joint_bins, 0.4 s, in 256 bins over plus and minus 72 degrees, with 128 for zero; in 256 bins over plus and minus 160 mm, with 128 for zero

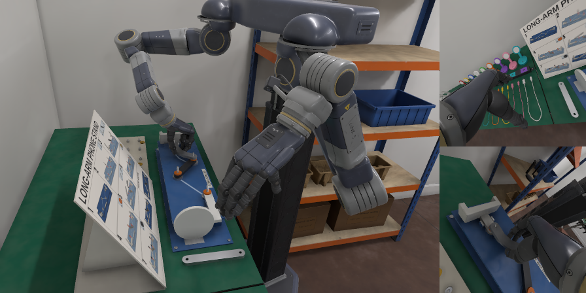R joints 33 78 -116 107 -76 86 61, 241 -140 82, 0 0 -100, -98 -20 0, 22, tips 14 27 125, 24 64 126, 6 65 126, -10 43 56, -22 42 51. L joints 91 49 -41 123 65 -110 -1, 337 398 279, 0 0 -100, -100 0 0, 96, tips 15 12 123, 21 -106 124, 4 -106 125, -13 -107 122, -28 -104 102. Torso joints 619. Base. Camera 627 754 613, -46 -75 -47, -87 49 6

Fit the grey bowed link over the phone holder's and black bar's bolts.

128 128 128 128 128 128 128 86 128 121 129 128 134 128 128 134 129 128 128 129 128 128 128 128 128 128 128 128 128 128 255 128 128 128 128 128 128 128 128 128 128 128 128 128 128 128 128 128 128 128
